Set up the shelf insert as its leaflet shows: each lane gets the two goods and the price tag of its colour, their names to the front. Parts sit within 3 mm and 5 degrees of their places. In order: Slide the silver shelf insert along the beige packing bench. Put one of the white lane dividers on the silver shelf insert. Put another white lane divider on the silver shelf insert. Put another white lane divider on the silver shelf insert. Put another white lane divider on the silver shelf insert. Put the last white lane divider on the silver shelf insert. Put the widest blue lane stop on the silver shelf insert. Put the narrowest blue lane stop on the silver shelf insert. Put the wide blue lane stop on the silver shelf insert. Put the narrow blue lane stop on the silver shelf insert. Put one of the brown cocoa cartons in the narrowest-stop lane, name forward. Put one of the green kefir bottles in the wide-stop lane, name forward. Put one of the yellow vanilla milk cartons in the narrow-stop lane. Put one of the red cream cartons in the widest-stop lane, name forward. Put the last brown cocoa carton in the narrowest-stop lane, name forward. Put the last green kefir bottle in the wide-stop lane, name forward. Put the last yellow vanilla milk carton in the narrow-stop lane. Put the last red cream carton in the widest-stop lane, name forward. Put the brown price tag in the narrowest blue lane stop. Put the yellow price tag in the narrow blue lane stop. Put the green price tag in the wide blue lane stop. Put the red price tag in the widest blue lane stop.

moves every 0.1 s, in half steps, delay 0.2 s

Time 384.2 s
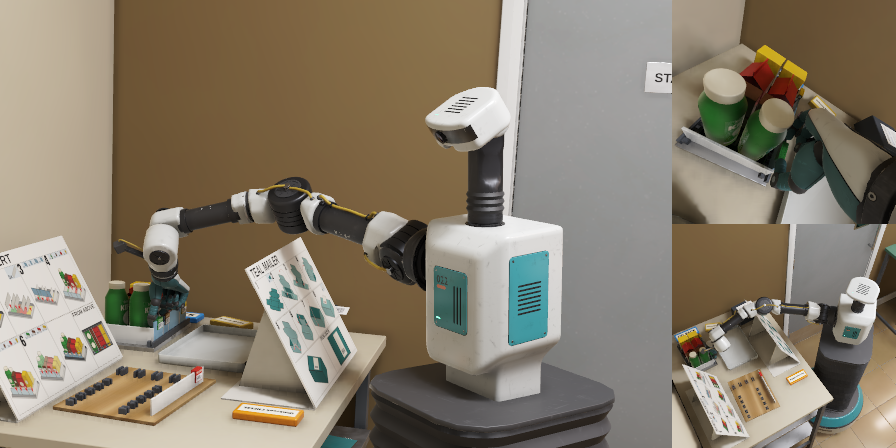C508 R404638770485599502519501598019t516523607i517571608m506544567r490542559l479540554e482563738

R512446478502502499500r500500502
R521454444503506498500m500500501r500500502l500500502
R529472415504506495500m500500501
R532488401502506496500r500500502l501500501
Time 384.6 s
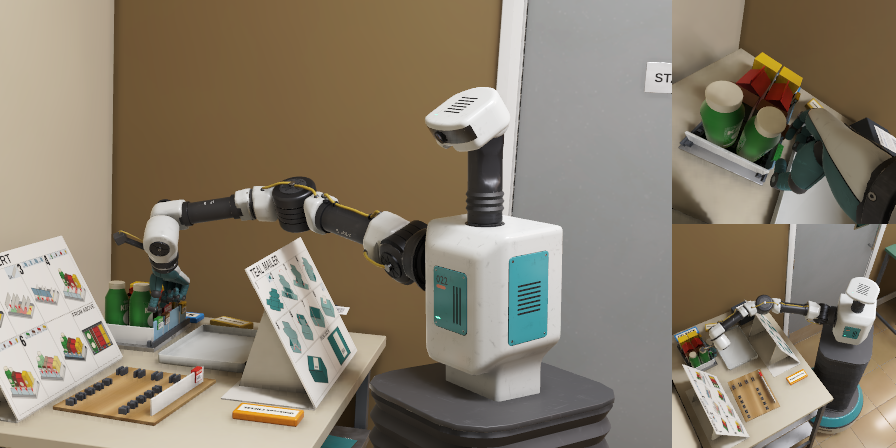C508 R405630767485599503520501598019t516523607i517571608m506544573r490541564l478540557e485561740

R534498400501506497500l501500501
R537504403501504497500
R541504405l500499501
R543504404500504500500
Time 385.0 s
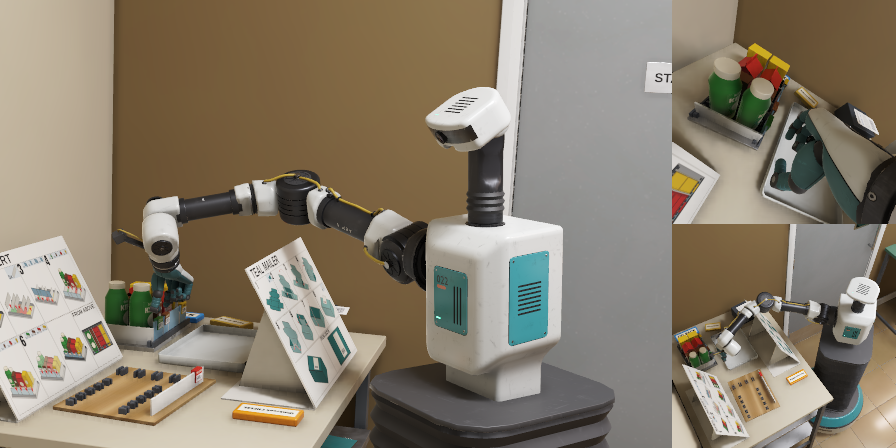C508 R410628750487599505524498597019t516523607i517571608m506544574r490540566l479540559e485558739

R547504403
R550504407
R552504407498502501500
R552504407
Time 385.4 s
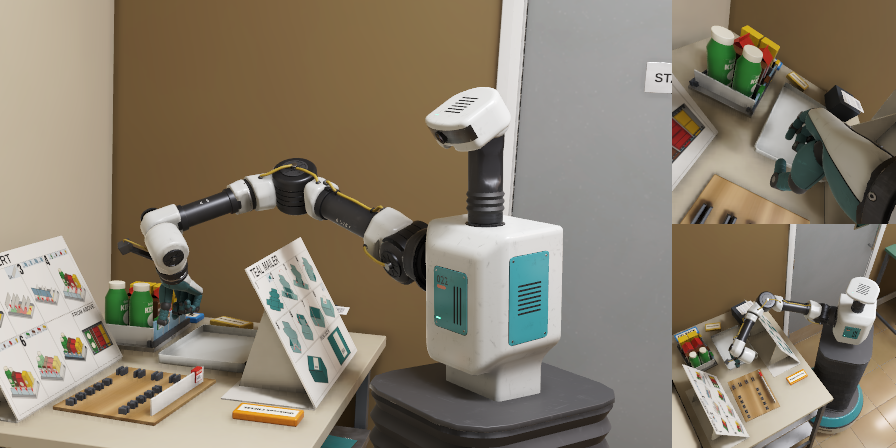C508 R419630730487599506526497596019t516523607i517571608m506544574r490540566l479539560e483551735

R553504412498502501500
R552506417498502504500
R547512425
R541518438
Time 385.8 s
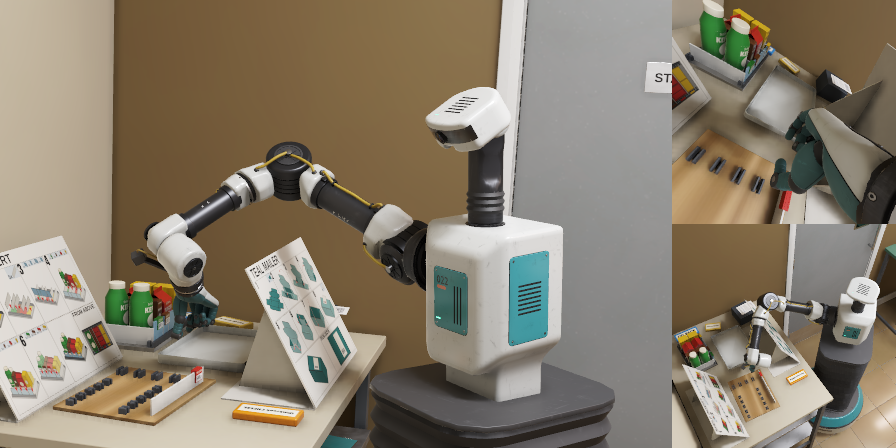C508 R430631711486599506528497596019t516523607i517571608m506544574r490540566l479539560e480542725

R526516459498500501500
R514506481
hold
R503496501
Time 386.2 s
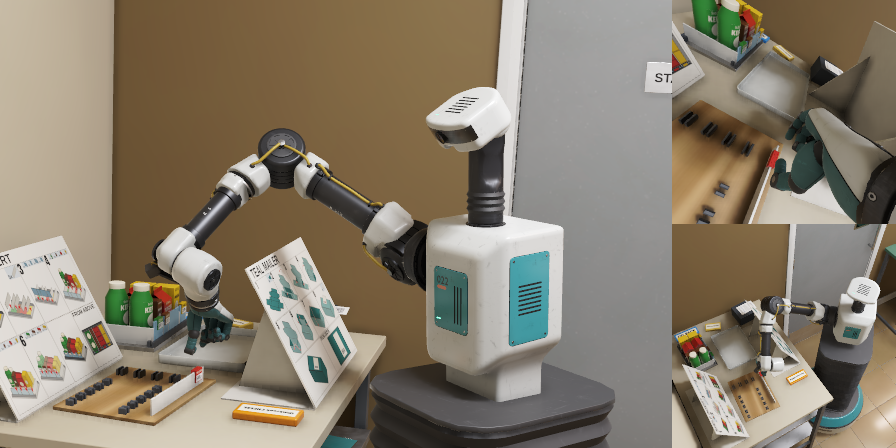C508 R438635698485599506528498596019t516523607i517571608m506544574r490540566l479539560e476536714

hold
hold
hold
R499498498
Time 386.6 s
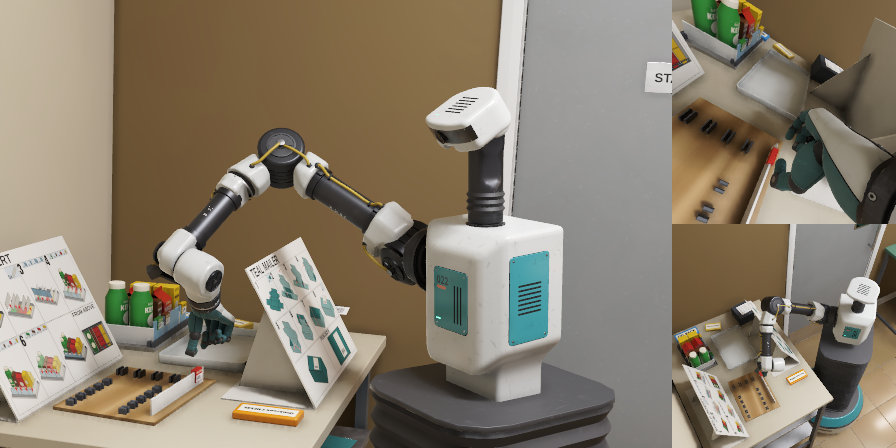C508 R438635698485599506528499596019t516523607i517571608m506544574r490540566l479539560e476536714

hold
R499496498
R502496499
hold
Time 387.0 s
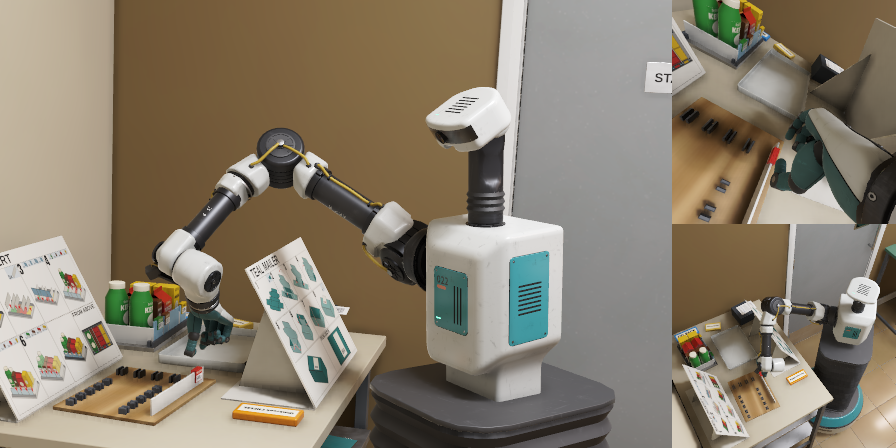C508 R438636698485599506528499596019t516523607i517571608m506544574r490540566l479539560e476536713

hold
R503514501499500503500
R503536501
R502544499
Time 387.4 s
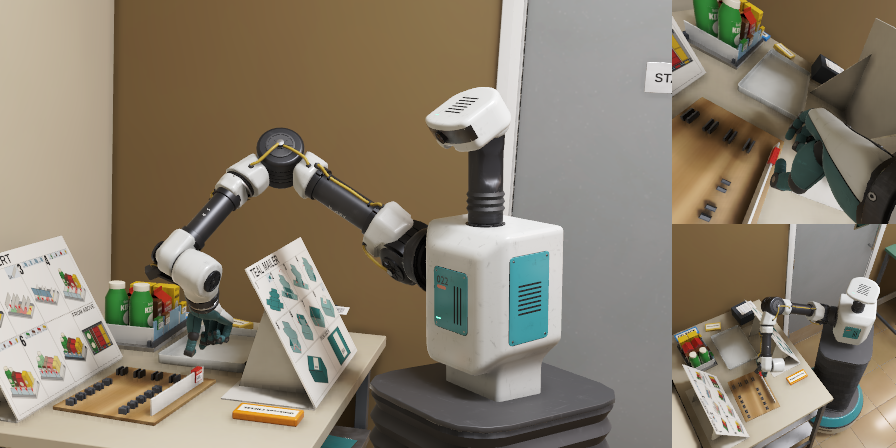C508 R438636698484599505528499596019t516523607i517571608m506544574r490540566l479539560e476536713

R502536499
R502520499
hold
hold
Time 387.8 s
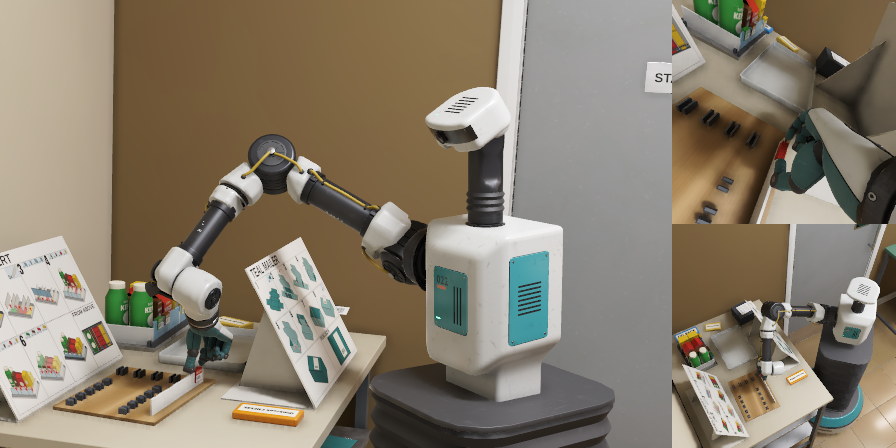C508 R437645698484599505528499596019t516523607i517571608m506544574r490540566l479539560e472539709

hold
hold
Rt501505500i501495500
hold
Ri501495500
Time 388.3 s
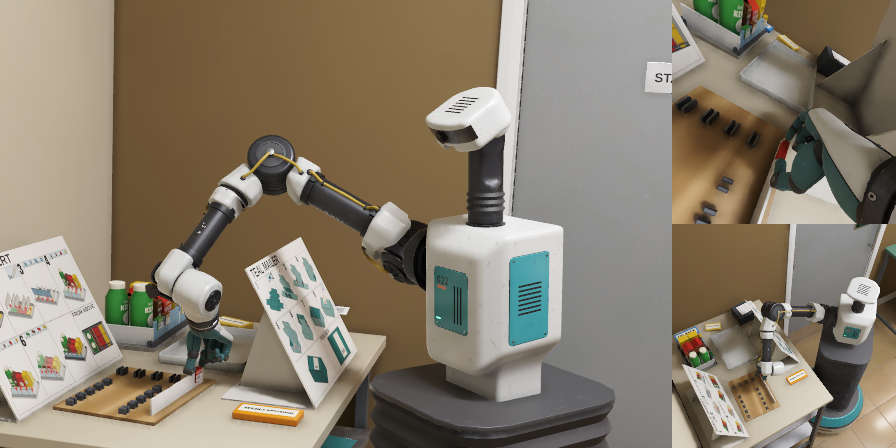C508 R437645698484599505528500596019t516523607i517571608m506544574r490540566l479539560e472539709

Rt500498500i500499500
Rt500500499i500497499m500500499r500500499l500500499
Rt500502498i500496498m500500497r500500497l501501498
Rl501500497
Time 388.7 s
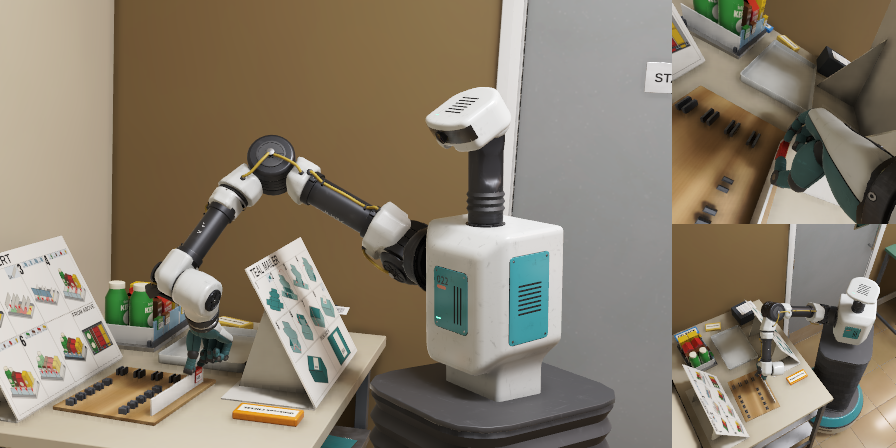C508 R437645698484598505528500596015t517525607i518567608m506544574r490540566l479539560e472539709

Rt500505498i501495498m500500497r500500497l501500497
Ri501494498m500500497r500500497
Rt500505498m500500497r500500497l500500498
Ri501493497m500500497r500500497l500500498
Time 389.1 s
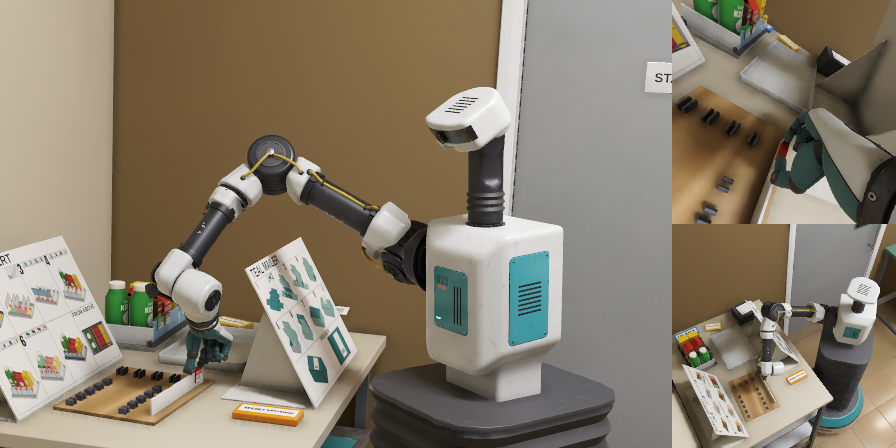C508 R437645698484599505528500596014t517526607i517566608m506544570r490540563l479539556e472539709

hold
Rm500500497r500500497l501501498
R504498500
Rm500500497r499501498l500501498
R503498501
R503498501
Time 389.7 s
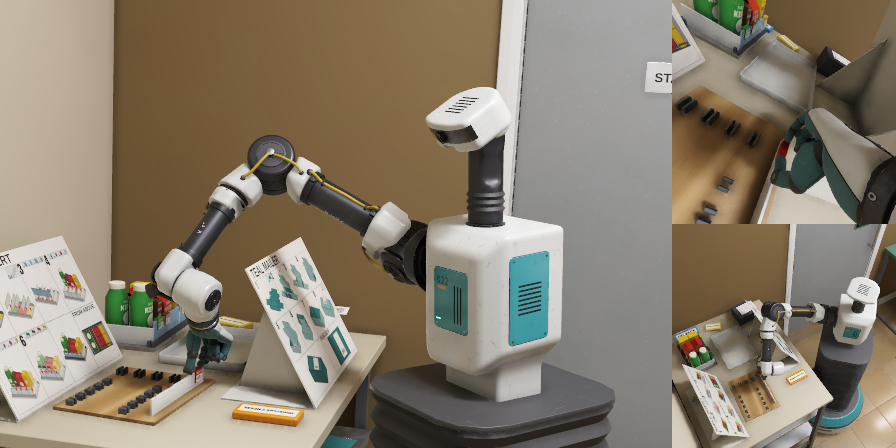C508 R438645698484598505528500596014t518526607i517566608m506544565r491540558l479540553e472539709

Ri501493498m500501499r500501499l500501499
hold
R504484500
R504468500r500501499
R495448508
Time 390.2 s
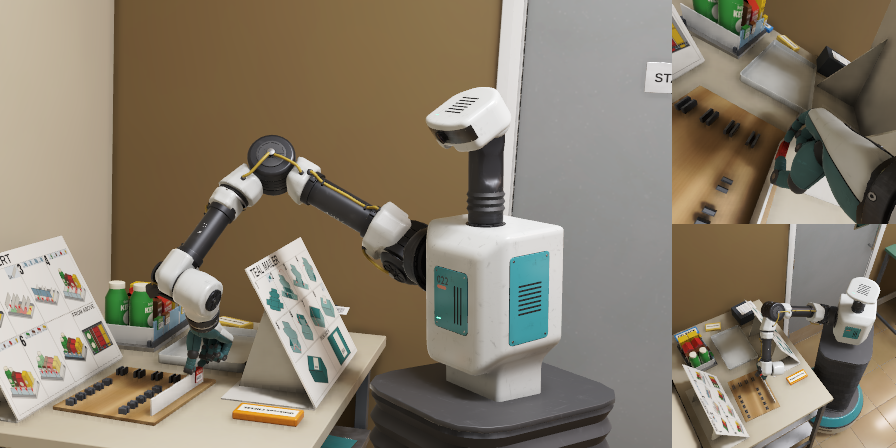C508 R438645698484599505528500596015t518526607i517566608m506545563r490542557l478541551e472539709

R485436517500498500500
R466434536500496500500
R451440553501496502500
R442448565501496502500
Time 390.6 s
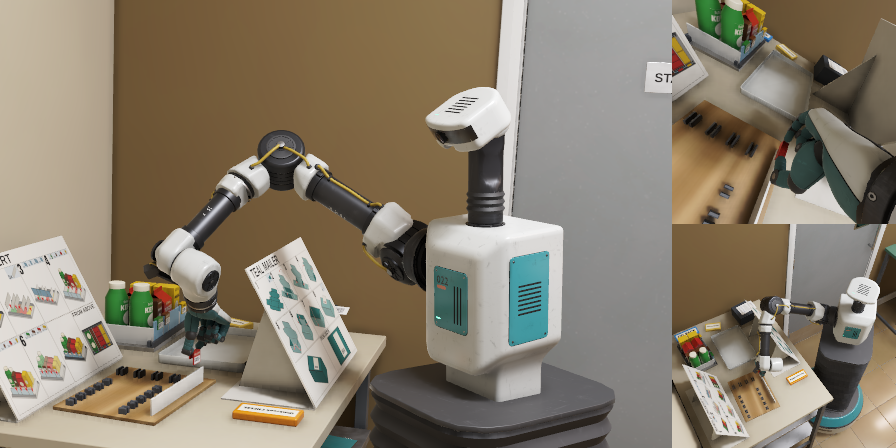C508 R435634700484599505527500596014t518526607i517566608m506545563r490542556l478541551e476537715

R440452569500494500500
R442456573502494499500
R443456574503496501500
R446454575501496502500
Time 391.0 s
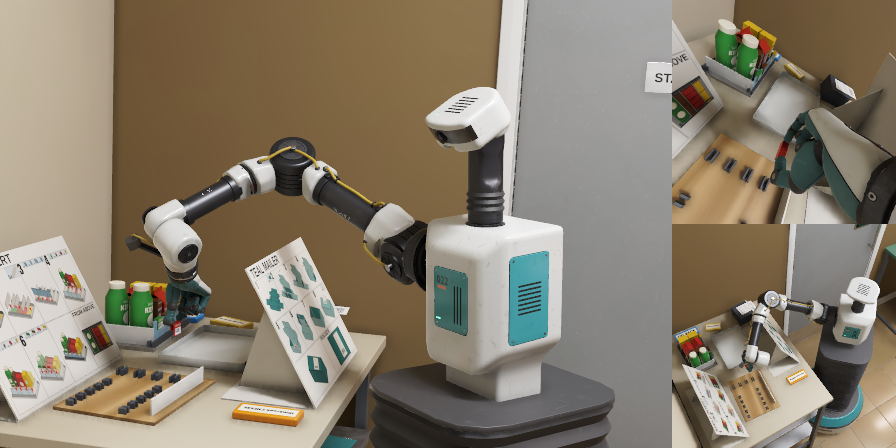C508 R422624714484599503523501597014t518526607i517566608m506545563r490542556l478541551e482541727

R449454576501494502500
R451454579501494502500
R453454580501494502500
R456454580501494502500
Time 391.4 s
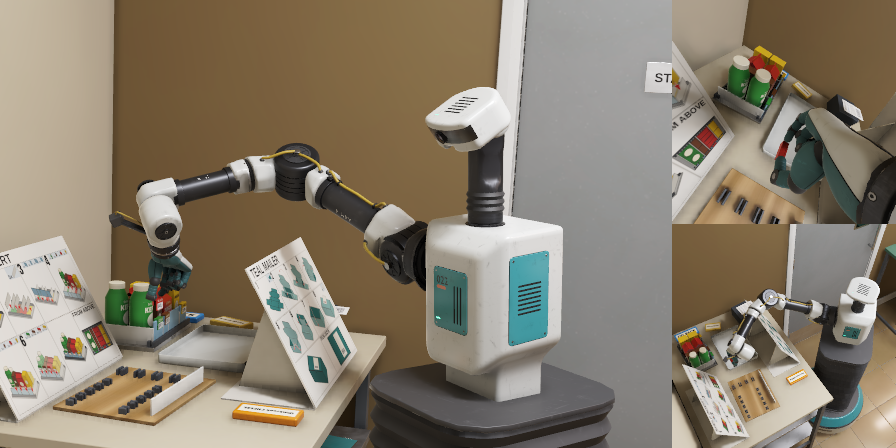C508 R409614733484599503520500598014t518526607i517566608m506545563r490542556l478541551e484544732

R461454580503492501500
R468458573503492501500
R475462561501494502500
R486474537
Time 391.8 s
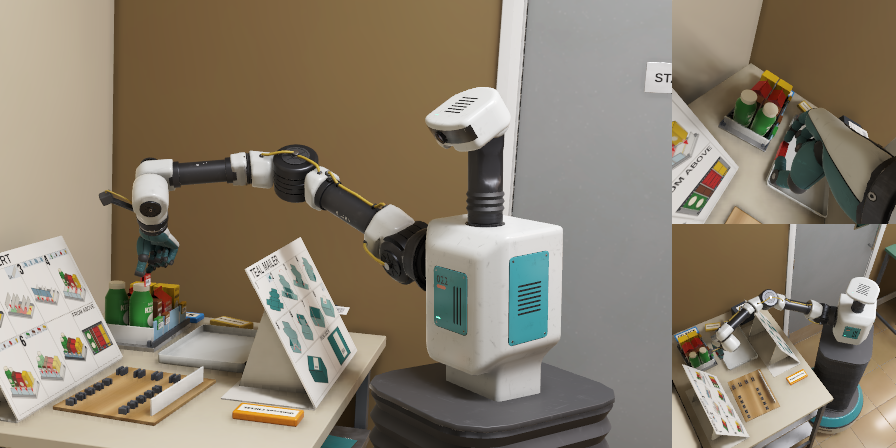C508 R400606748484599503515500599014t518526607i517566608m506545563r490542556l478541551e483545732

hold
R503496501
hold
hold
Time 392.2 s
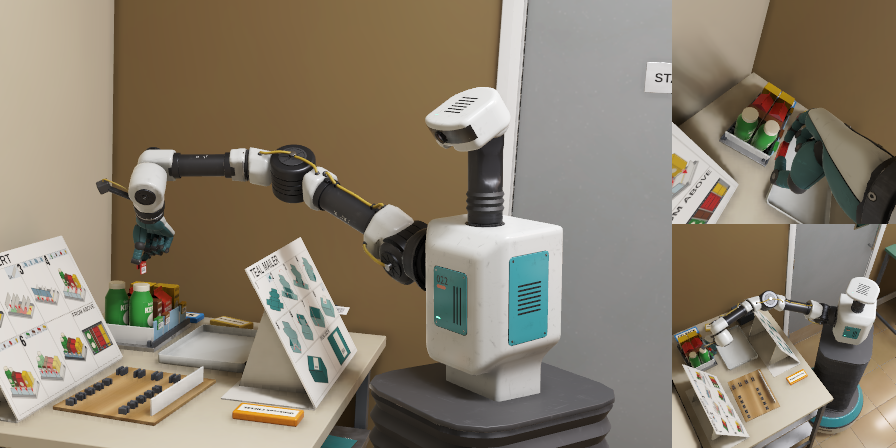C508 R397603754483599502513500599014t518526607i517566608m506545563r490542556l478541551e482545730

Rt498505498i501493497 B497497499
B492492497
B486486495
B480481494
B476477493
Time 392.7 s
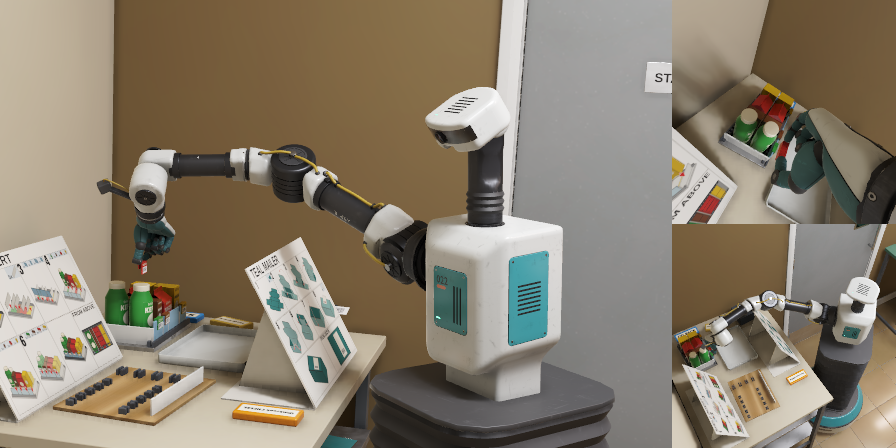C508 R398602756483599503514499599014t516526607i517566608m506545563r490542556l478541551e483545733

B474475492
B473474491
B474476492
B477478493
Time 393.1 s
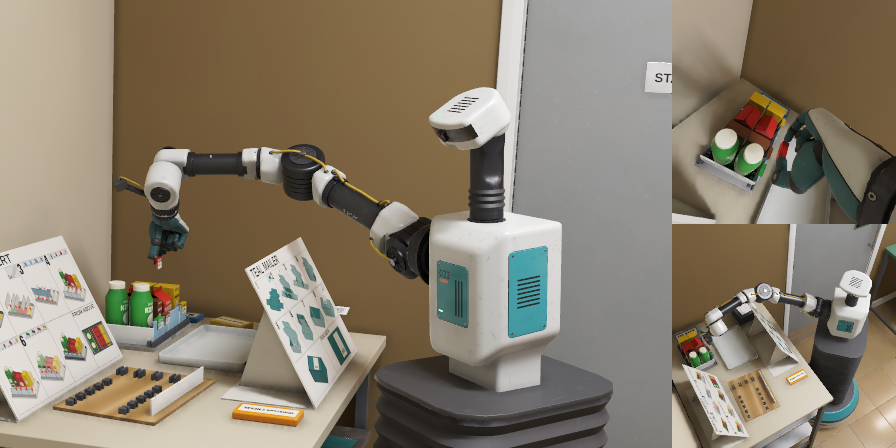C508 R403603775483599503516500599014t516526607i517566608m506545563r490542556l478541551e488545748

B481482494
B486486495
B492493498
hold
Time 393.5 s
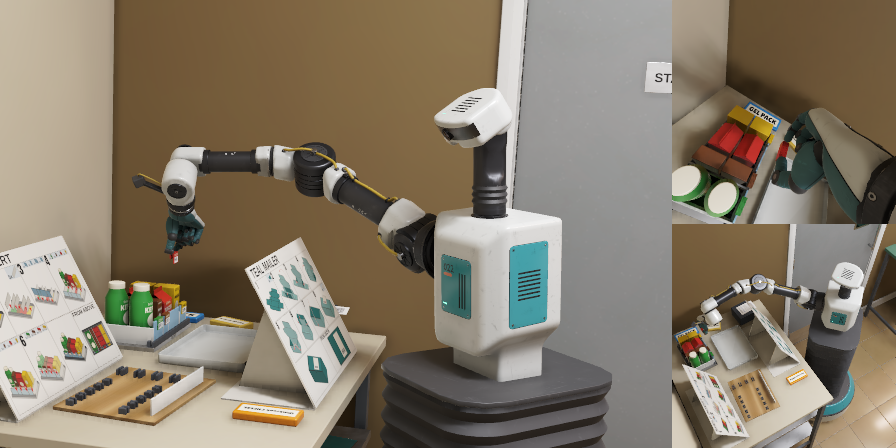C508 R409603792483598503518500598014t516526607i517566608m506545563r490542556l478541551e493545763

hold
hold
hold
hold
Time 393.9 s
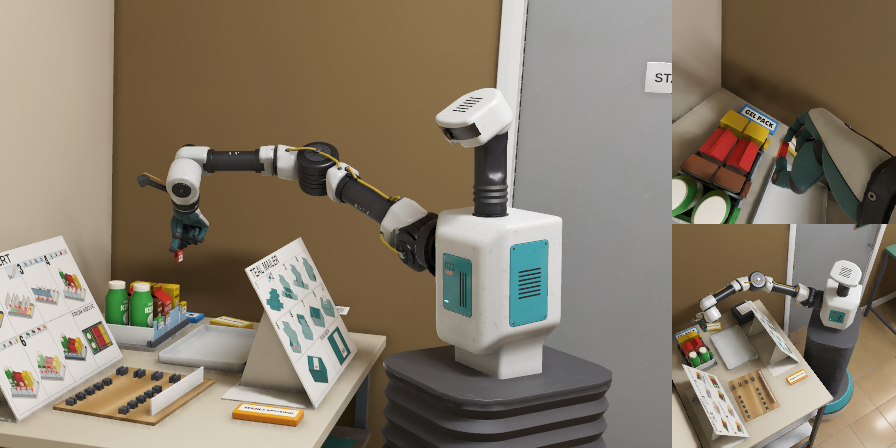C508 R411602794483598504518500598014t516526607i517566608m506545563r490542556l478541551e494545766

hold
hold
hold
hold
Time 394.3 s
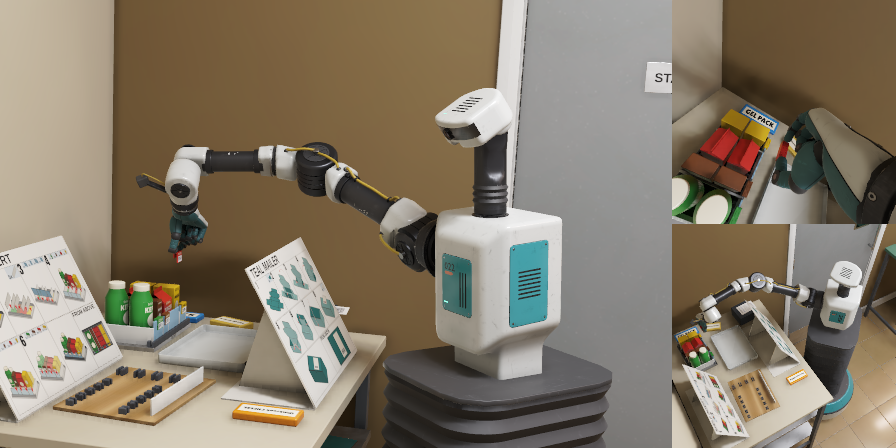C508 R410603795483599503518500598014t516526607i517566608m506545563r490542556l478541551e494545766

R504522500t501505498
R504550500
R506570501
R507574500
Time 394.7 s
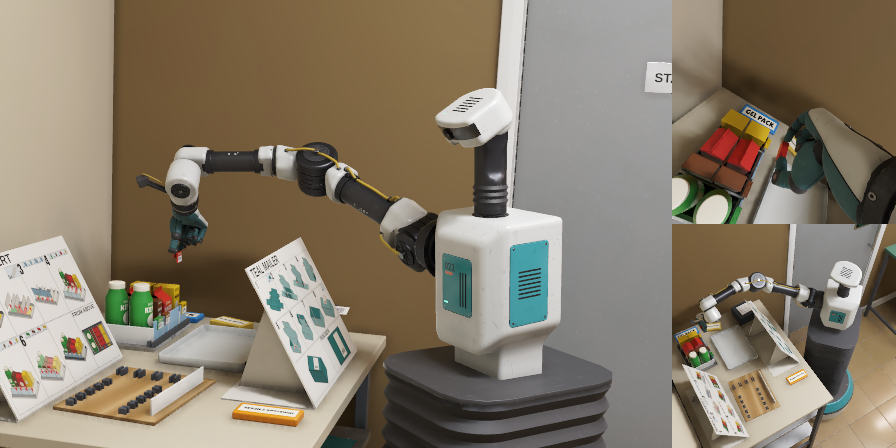C508 R410606795483599504518500598014t516526607i517566608m506545563r490542556l478541551e493547767

R509574499
R508566497
R509554499
R509540499
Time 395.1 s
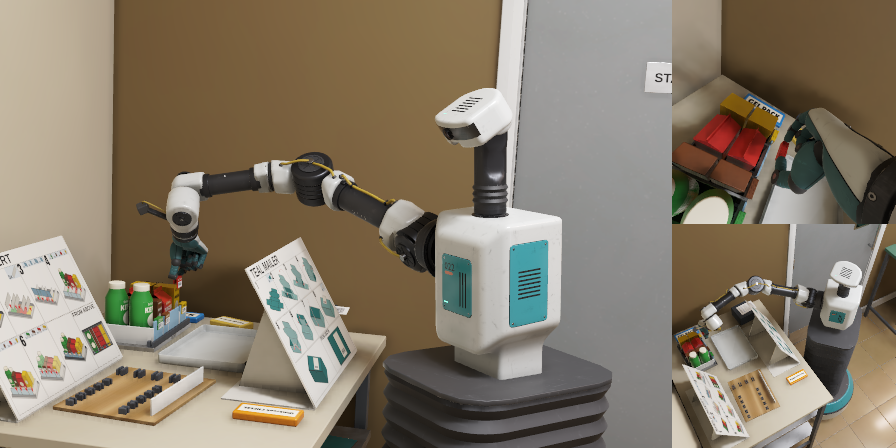C508 R411621795483599504518499598014t517526607i517566608m506545563r490542556l478541551e492551767

R508522497
R506504498
hold
hold
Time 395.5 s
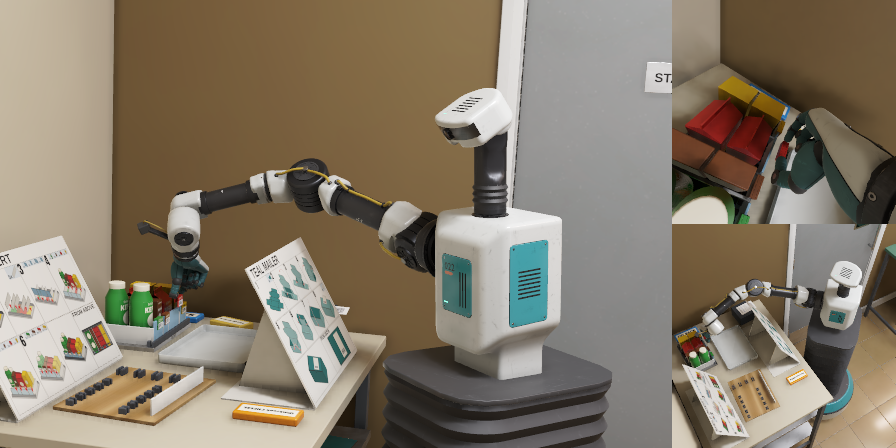C508 R411630795483599504518499598014t517526607i517566608m506545563r490542556l478541551e491555767

hold
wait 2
R505494497
hold
hold
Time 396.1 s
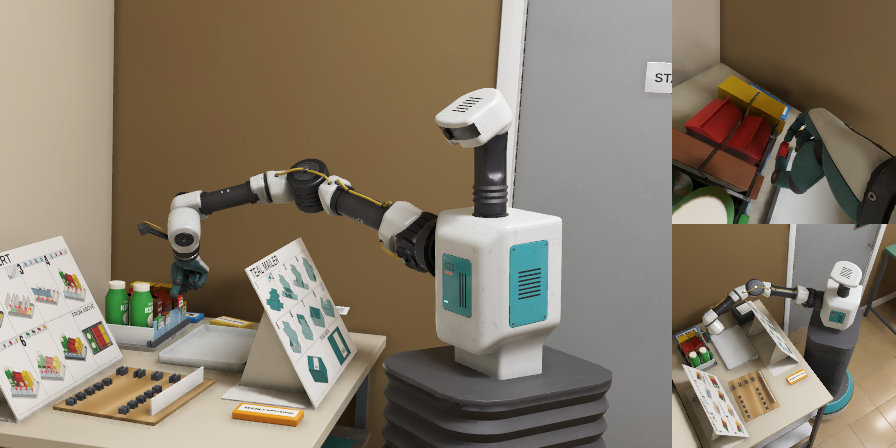C508 R412630795483599504518500598014t517526607i517566608m506545563r490542556l478541551e491555767

hold
R500502500499500503500
R497510499500502504500
R496512500
R495510503502502503500
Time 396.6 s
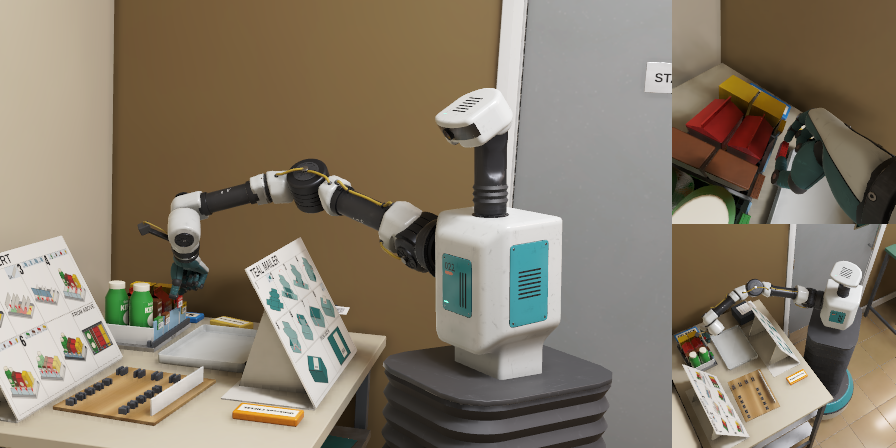C508 R411631795482598503518500598014t517526607i517566608m506545563r490542556l478541551e491555767

R492506503
R492502503
R496500500
R502502499
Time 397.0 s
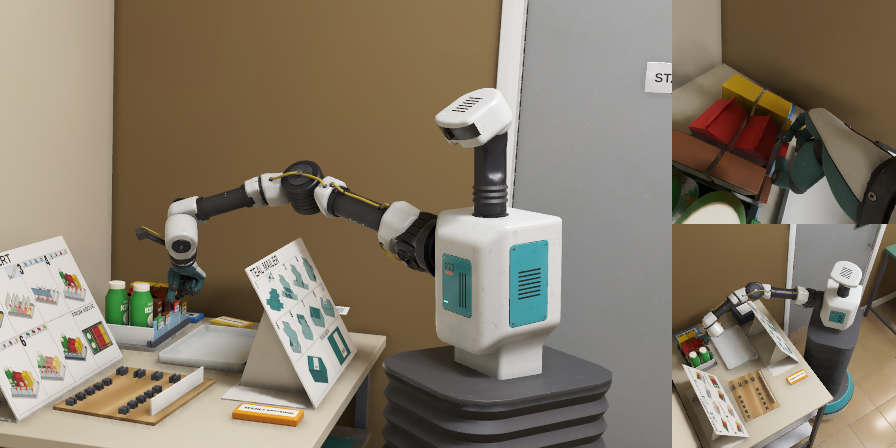C508 R409634795481598505520499598014t517526607i517566608m506545563r490542556l478541551e488556764

R504504500
R506506498
R508506497
R508506497
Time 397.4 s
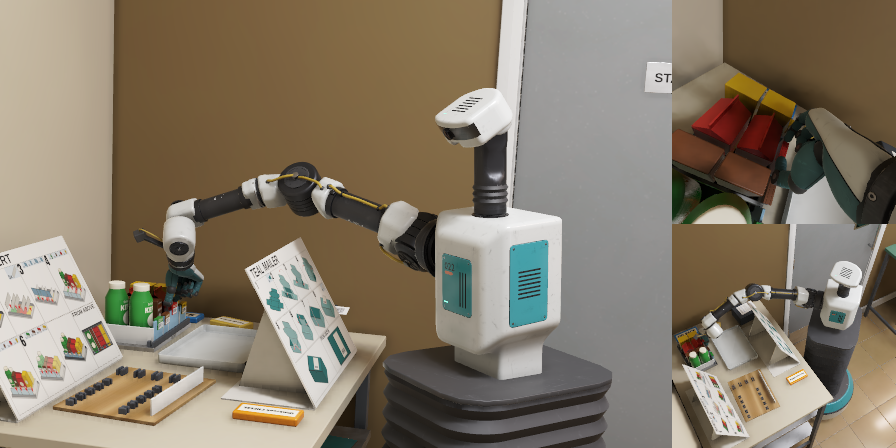C508 R408635796481598505520499598014t517526607i517566608m506545563r490542556l478541551e486556763

R507502500
R506500498
R506498498
hold
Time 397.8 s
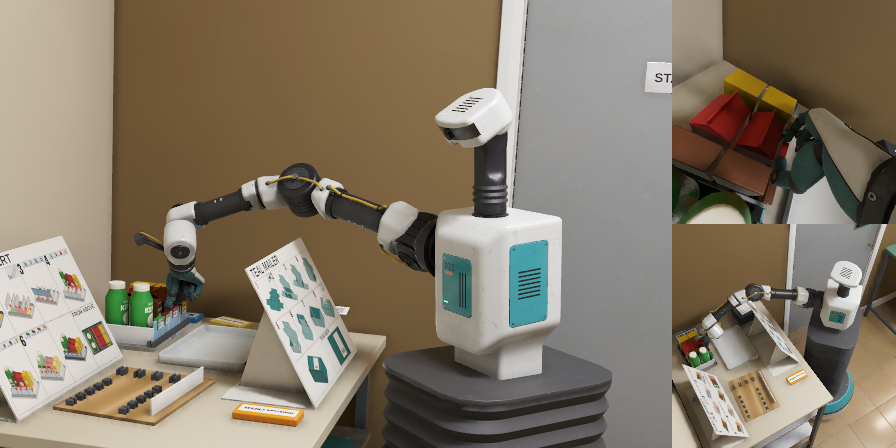C508 R408637795480598505520499598014t517526607i517566608m506545563r490542556l478541551e486557763

hold
Rt500503499i501496499
Rt501500500i500499500
Rt500498500i500502500
Rt499495500i499505500
Rt499496500i499506500m500500501r500500501l500500501
